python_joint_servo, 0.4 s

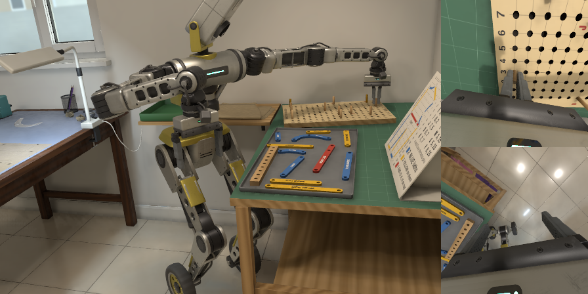R joints 90 53 -76 87 89 -104 33, 490 -310 163, 0 0 -100, 0 -100 0, 110. L joints 61 84 -66 26 -87 85 -110, 233 769 49, 0 0 -100, -79 -61 1, 9. Torso joints 306. Base. Camera 1394 -813 564, -80 50 -34, 56 83 -9
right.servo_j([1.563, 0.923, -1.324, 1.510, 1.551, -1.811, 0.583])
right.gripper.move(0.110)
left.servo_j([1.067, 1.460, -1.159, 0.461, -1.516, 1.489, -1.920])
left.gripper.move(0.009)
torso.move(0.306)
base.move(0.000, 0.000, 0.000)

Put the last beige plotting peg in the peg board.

left.servo_j([1.067, 1.459, -1.159, 0.461, -1.517, 1.489, -1.920])
left.gripper.move(0.026)
base.move(0.000, 0.000, 0.001)
